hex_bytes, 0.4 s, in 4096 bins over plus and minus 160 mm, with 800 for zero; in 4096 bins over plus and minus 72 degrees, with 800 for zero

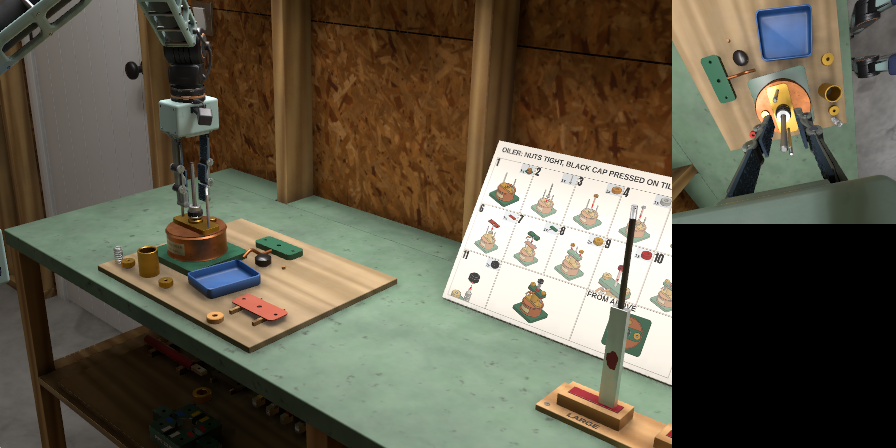R -277 503 1477, -1 100 0, -70 -1 -71, 37. Base. Camera 650, 0 36 93, 100 0 0

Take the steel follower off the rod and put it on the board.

806800883800800800BAB800800800
